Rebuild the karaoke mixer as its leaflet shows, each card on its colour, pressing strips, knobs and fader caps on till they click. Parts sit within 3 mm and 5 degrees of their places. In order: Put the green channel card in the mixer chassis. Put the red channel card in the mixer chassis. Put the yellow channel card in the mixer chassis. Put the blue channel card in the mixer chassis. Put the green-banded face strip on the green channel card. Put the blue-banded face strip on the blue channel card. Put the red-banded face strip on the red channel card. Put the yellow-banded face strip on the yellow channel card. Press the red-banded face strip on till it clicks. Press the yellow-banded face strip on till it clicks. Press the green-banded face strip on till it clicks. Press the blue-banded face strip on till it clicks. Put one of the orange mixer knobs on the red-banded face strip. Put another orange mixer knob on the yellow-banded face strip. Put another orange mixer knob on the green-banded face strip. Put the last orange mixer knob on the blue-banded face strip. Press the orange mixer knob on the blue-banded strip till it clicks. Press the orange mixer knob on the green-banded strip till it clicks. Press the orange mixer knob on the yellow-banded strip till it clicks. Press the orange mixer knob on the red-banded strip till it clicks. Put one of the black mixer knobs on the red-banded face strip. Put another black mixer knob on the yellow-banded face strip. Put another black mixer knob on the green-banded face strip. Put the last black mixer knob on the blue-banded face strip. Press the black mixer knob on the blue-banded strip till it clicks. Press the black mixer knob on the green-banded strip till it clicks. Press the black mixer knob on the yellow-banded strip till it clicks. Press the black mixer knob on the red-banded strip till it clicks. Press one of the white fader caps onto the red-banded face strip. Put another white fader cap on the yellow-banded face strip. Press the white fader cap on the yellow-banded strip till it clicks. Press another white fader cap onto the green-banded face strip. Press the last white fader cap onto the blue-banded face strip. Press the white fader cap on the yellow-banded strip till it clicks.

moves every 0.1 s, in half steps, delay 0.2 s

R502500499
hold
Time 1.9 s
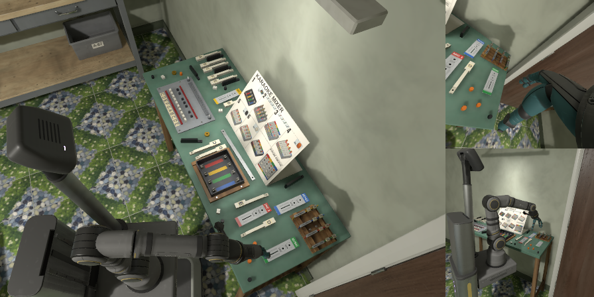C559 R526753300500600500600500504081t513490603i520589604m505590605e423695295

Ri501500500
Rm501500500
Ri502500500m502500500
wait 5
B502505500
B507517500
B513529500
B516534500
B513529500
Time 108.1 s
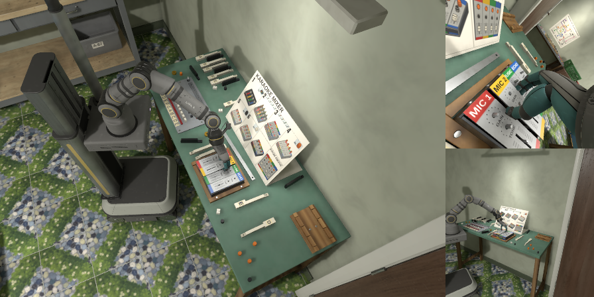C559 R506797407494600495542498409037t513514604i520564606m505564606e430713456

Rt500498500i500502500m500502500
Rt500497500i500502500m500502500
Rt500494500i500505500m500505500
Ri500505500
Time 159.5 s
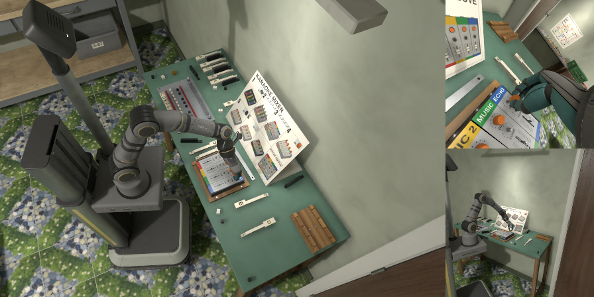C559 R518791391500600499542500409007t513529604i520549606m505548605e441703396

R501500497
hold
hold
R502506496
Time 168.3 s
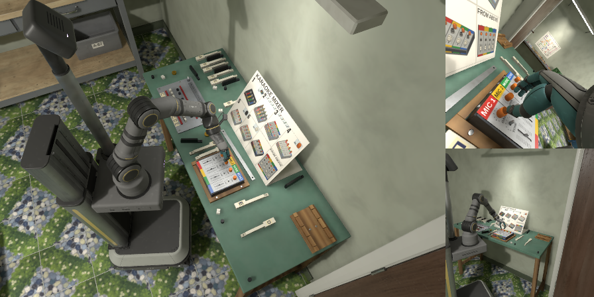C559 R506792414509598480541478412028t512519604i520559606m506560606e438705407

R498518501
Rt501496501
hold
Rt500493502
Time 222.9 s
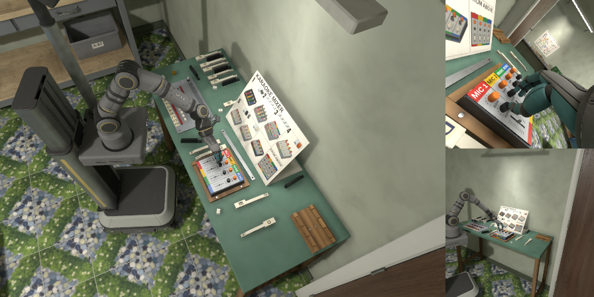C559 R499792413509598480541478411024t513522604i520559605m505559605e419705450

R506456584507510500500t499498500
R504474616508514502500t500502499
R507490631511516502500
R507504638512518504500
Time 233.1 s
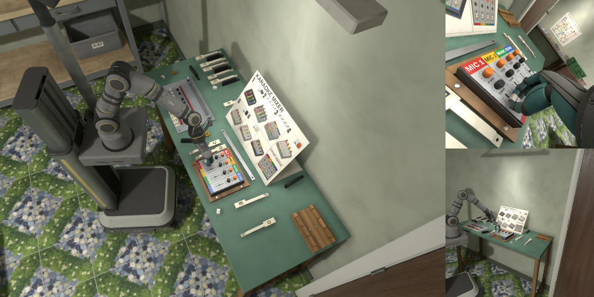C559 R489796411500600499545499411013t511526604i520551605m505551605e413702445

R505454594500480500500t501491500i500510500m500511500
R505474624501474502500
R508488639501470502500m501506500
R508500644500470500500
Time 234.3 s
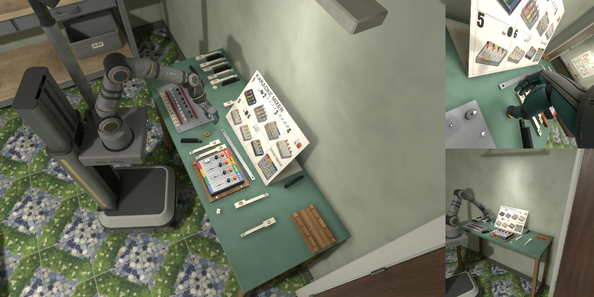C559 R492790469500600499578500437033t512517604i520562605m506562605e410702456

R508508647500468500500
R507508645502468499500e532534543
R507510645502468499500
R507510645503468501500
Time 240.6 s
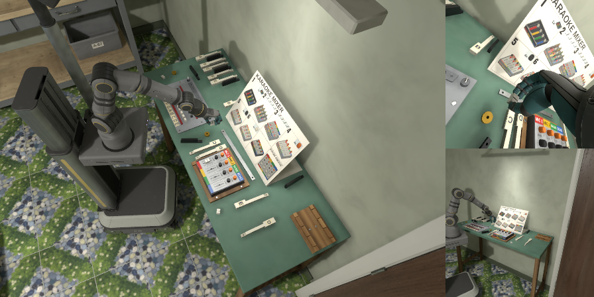C559 R494785446500600500598500520017t513524604i520554605m505553605e402698436

R499498349502478499500
R499498349500478500500t500508498i499496499m500496498
R497502350500478500500t501509498
R498510355500478500500t501510498m500495499
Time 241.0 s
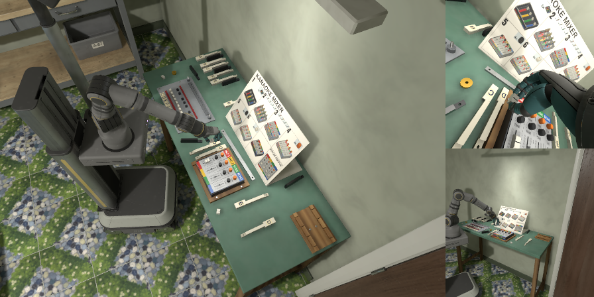C559 R493785425500600501595500531017t513524604i520553605m505553605e402700423

R498522366500480500500
R498534404499486498500
R499542442
R499534477
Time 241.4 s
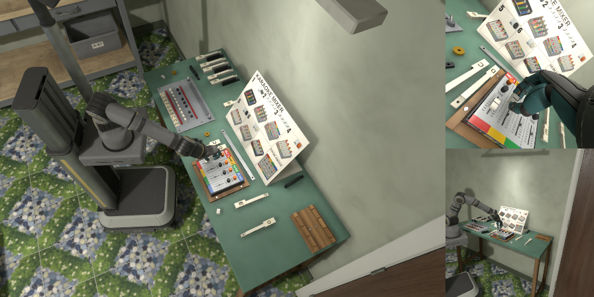C559 R493789403500600501591500542017t513524604i520554605m505553605e403706410

Rt500508498m500496498
R501508497t500506498i500497499
hold
Rm500497499
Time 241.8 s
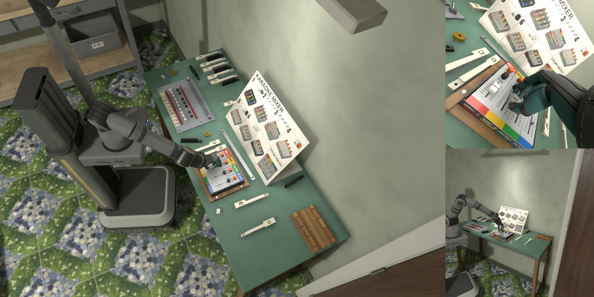C559 R493792401500600501591499542017t512524604i520553605m505553605e404709407

hold
hold
hold
R501500502500498500500
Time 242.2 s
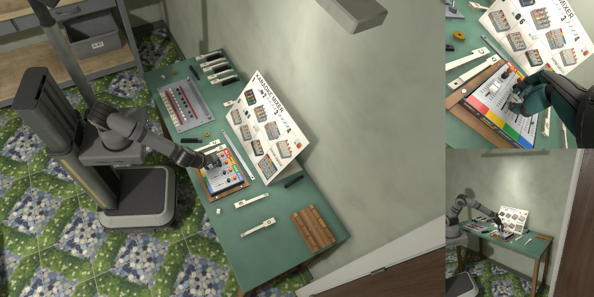C559 R493792401500600500591499542017t512523604i520553605m505553605e404709407

hold
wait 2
R502506503497506502500
R502510506495512503500
R502518506
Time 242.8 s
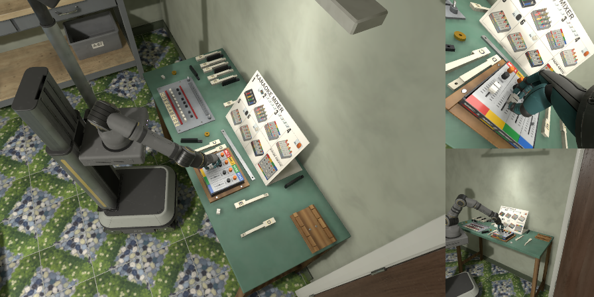C559 R493792401500600500590499543017t512523604i520553605m505553605e404709407

R500520504497506502500
R500518500t501507499i499498500
hold
Rt502509498i499497500m500496499
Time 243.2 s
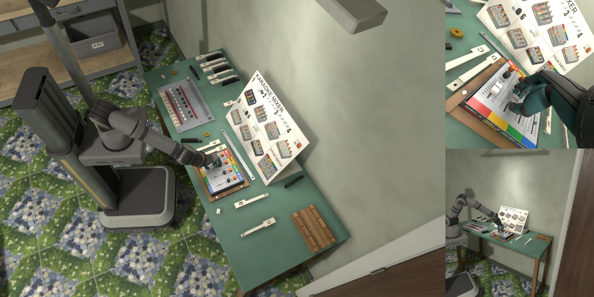C559 R493795402499600498592502538018t512523604i520554605m505554605e405708408

Ri499494499
Rt502509497i499493498
hold
R503500501
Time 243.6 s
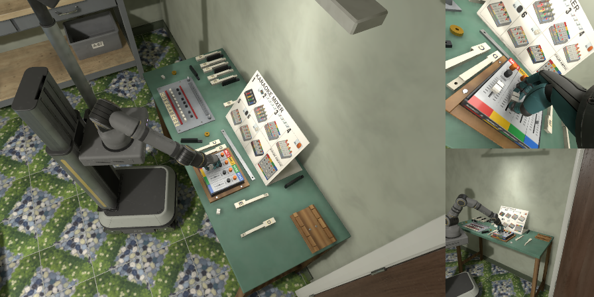C559 R493795402499600498592502538015t513525604i520555606m505551605e405709408

R503490501
R502480499
R502480499498500501500t501507499i499494499m500499500
R502488499t501505499i499495498m500501500
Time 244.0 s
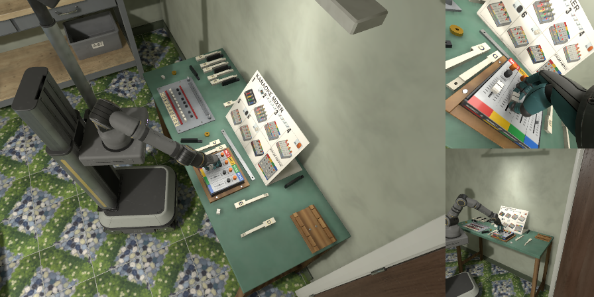C559 R493795402499600498592502538015t513525604i520554605m505551605e405708408

R502504499
R502514499498500501500
R500514500m500499500
R500510500
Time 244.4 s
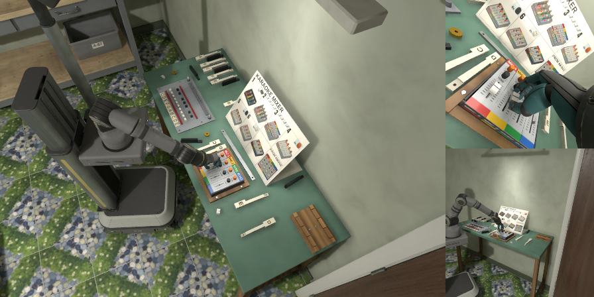C559 R493793402498600497592503538016t513525604i520555605m505552605e405708409

hold
hold
hold
hold
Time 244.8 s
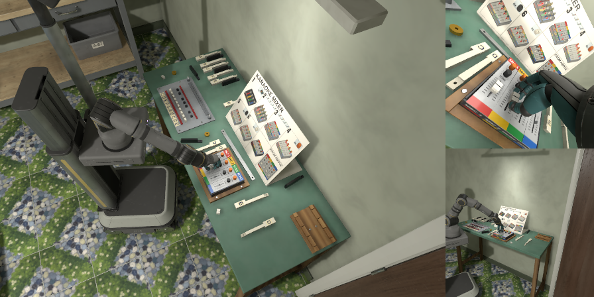C559 R493795402498600497592503538016t513525604i520555605m505551605e406708409

Rt501503500i500497500
Rt500501500i500500501
Rt500499500i500501500m500501500
Rt500498500i500502500m500502500
Rt500498500i500502499m500503500
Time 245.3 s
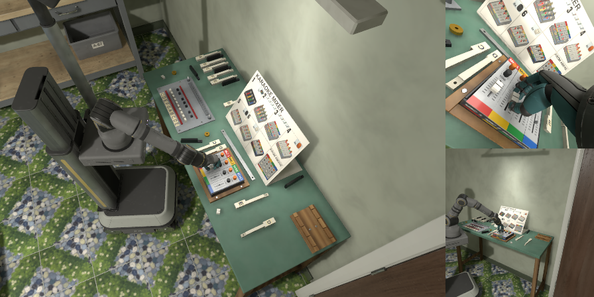C559 R493795402498600497592503538017t512524604i520555606m505551605e406708409

Rt500497500i500503500m500504500
Rt500496500i500503500m500507500
hold
Ri500502500m500505500
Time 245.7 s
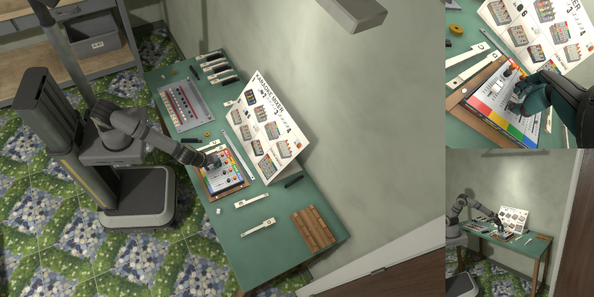C559 R493795402498600497592503538022t512522604i520558605m505555605e406708409

hold
Rt500499500
hold
R500498500
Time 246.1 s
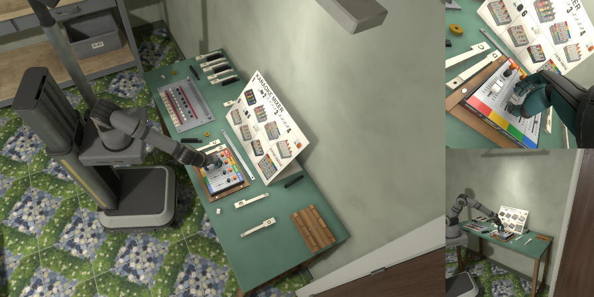C559 R493795402498600497592503538029t512519604i520560605m505560605e406708409

R500496500
R500488500
R500480500
R500478500
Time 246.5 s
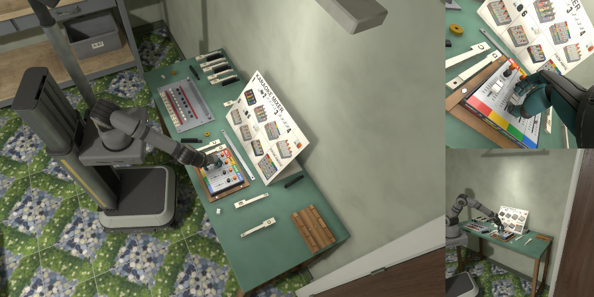C559 R493795402498600497592503538029t512519604i520560605m505561605e406708409

R501484502
hold
R503496501
hold
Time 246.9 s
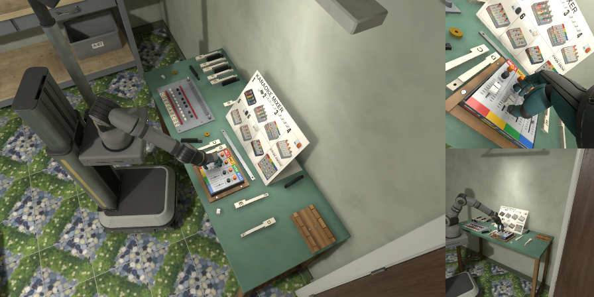C559 R493792402498600497592503538029t512519604i520560605m505561605e405707410

hold
R500500500
R503498501504498495500
R511496502510498482500
R517496504517500470500
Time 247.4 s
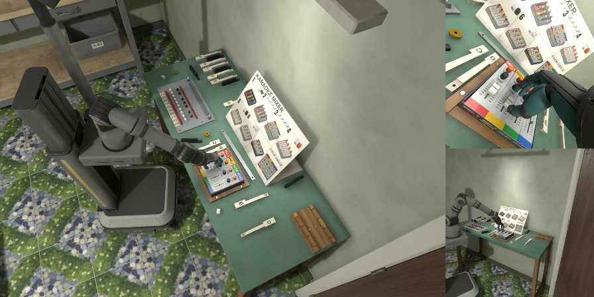C559 R493792402498600497592503538029t512519604i520560605m505561605e405707410

R522498505520500464500
R518502503517500468500
R512510500512500478500
R505516497
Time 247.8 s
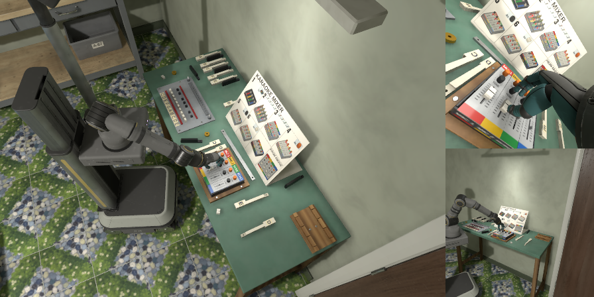C559 R497791403515599506591484538029t512519604i520560605m505561605e400711402

R501518497
R499516498
hold
Rt501498501
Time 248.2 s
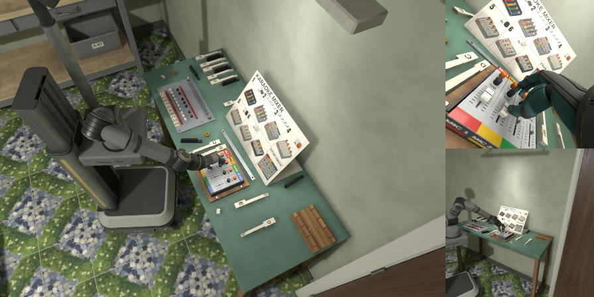C559 R497793402520598508590479538029t512519604i520560605m505561605e399714398

hold
hold
R501514502t502496501
R500518500
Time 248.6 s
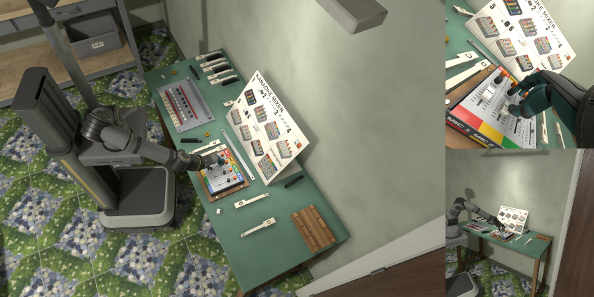C559 R497793402520598508590479538028t512520604i520560605m505561605e399714398

Rt502495501
hold
Rt502493502
Rt502492502
Rt502491502
Rt502490502
R502516503
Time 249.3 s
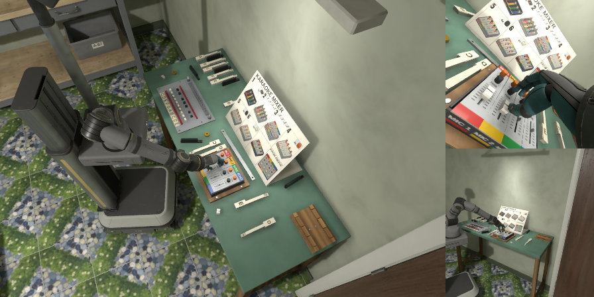C559 R497793402519598508590479538027t513521604i520560605m505561605e399714398

R502504503t502489502
R505492504t502489502
R506480506t502489501
R505472504t502490501
R505474504t500499500
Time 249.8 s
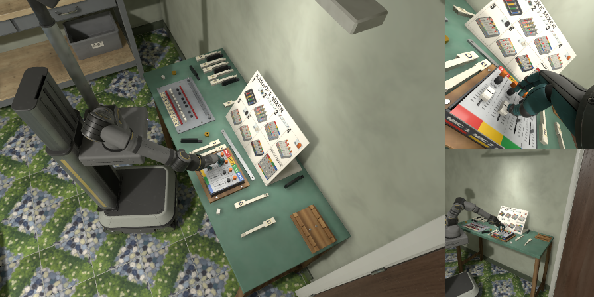C559 R497792403519598508590479538032t513516605i520560605m505561605e399714399

Rt498505499
Rt498507499
Rt499506499
hold
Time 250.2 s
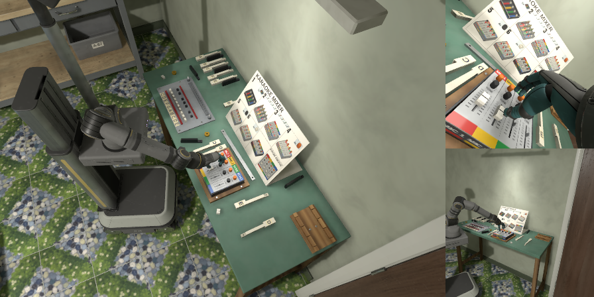C559 R498789403520598508590479538033t513515605i520560605m505561605e398712400

R500500500
R500500500500502500500t500503500i500498500m500498500
R499496498501510502500t500503499m500499500
R499492498503518505500t500507499i500496500m500497500
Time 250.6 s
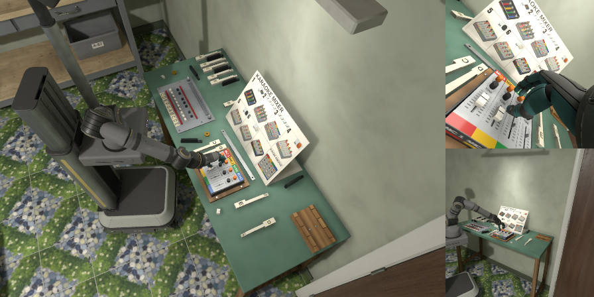C559 R498789403520598508590479538030t513518605i520560605m505560605e398712400

R497490499505530508500t500501500i500499500m500500501
R497492499506540513500t500504500i500498500m500498500
R497494499507546515500t499498500i500501500m500500501
R497496499505548516500m500499500
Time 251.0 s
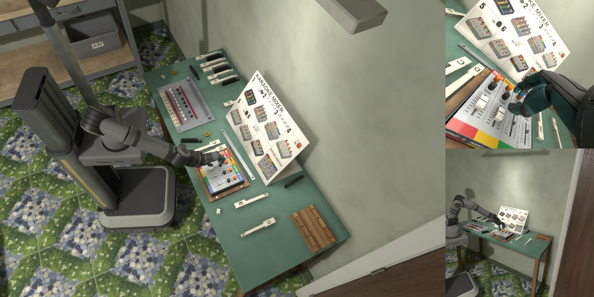C559 R497788403516598508596482521023t513522604i520557605m505559605e398709404

R496498498505550516500
R496498498503550517500
R496498498502550515500
R496498498502550515500
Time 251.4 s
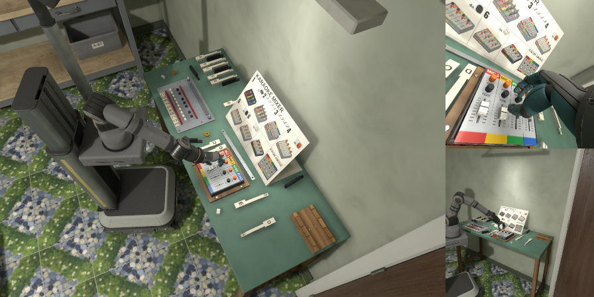C559 R496788403509599508599491495025t512520604i520558605m505558605e401703415

R496498498501550513500
R496496498500550512500
R497496499499552510500
R497498499498552508500
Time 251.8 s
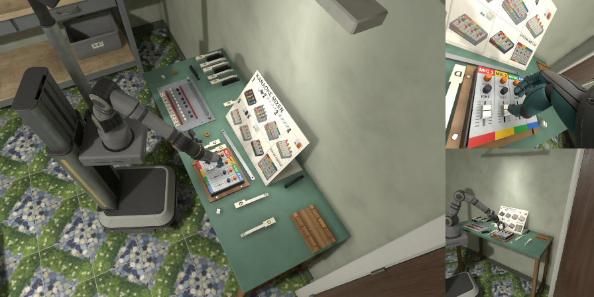C559 R495788402504600507595499468026t512520604i520558605m505558605e405700427

R497498499497552507500
R496500498497552507500
R496500498496552505500
R496500498493554504500
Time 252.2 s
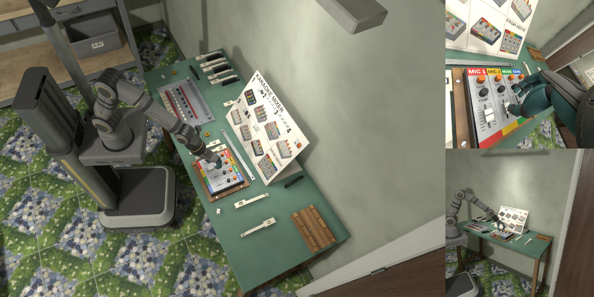C559 R494788402501600506582502443026t512520604i520558605m505558605e408700436

R496500498492554503500
R496502498494554502500
R494504499494552502500
R494506499494548502500
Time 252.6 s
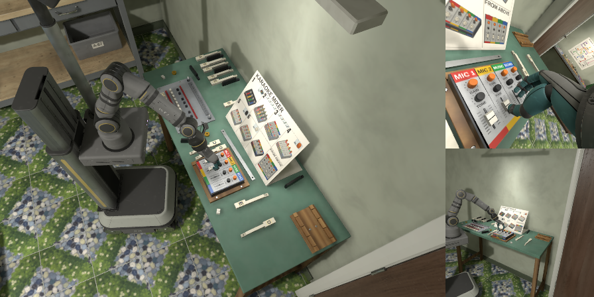C559 R493788402501600503566502425026t512520604i520558605m505558605e411701444

R497508499494540502500
R499508498496530500500
R499508498498520501500
hold
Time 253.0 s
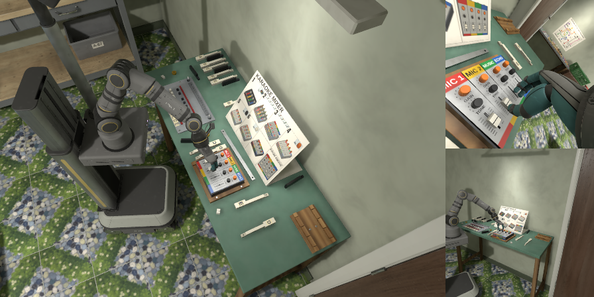C559 R493789402500600500545500411026t512520604i520558605m505558605e415703449

hold
hold
hold
R500514500500496500500
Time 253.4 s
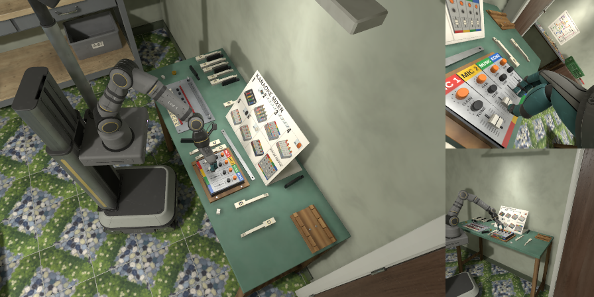C559 R493790402500600500542500409026t512520604i520558605m505558605e416704450

R500528500500494500500
R500538500500494500500
R500538500
R500526500
hold
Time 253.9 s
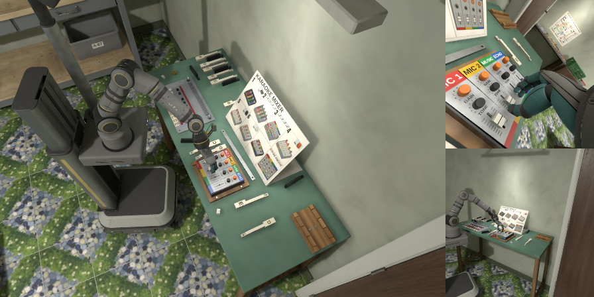C559 R493795402500600500545500410026t512520604i520558605m505558605e418705450

hold
hold
hold
Rt500504501i500495500m500495500
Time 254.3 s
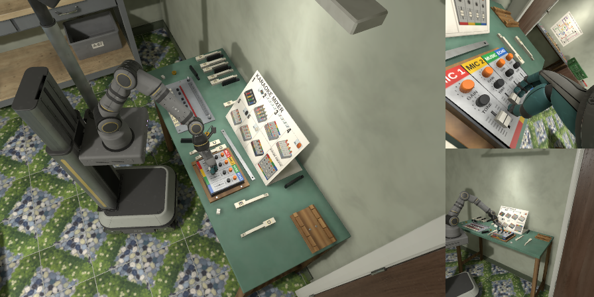C559 R492797402500600500545500411026t512520604i520558605m505558605e419706451

hold
Rt500504500i500495500m500495500
Rt500505500i500495500m500494500
Rt500506500i500495500m500494500
Ri500495500m500494500
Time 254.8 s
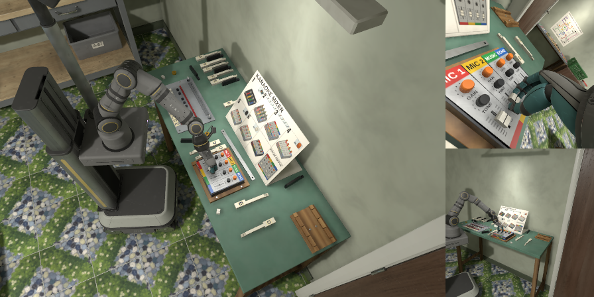C559 R492797402500600500545500411014t512525605i520552605m505551606e419706451

Rt500501500i500499500m500498500
Rt501509497i499495498m500495497
Rt502518493i498491497m499491495
Rt503525489i498488495m499488493
